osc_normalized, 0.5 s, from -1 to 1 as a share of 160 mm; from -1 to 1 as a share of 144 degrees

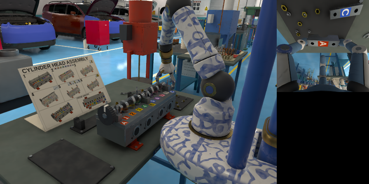R 420 -362 107, 1 -29 -96, 87 -47 15, 73, tips 0 -51 146, 42 29 146, -27 16 144. Base. Camera -86 712 507, 52 -77 -37, -82 -57 2

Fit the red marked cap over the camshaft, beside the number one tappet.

[-0.029, 0.320, 0.615, 0.000, 0.000, 0.000, 0.18, 0.000, 0.000, 0.000, 0.003, -0.008, -0.005, 0.000, 0.000, 0.000, 0.000, 0.000, 0.000]
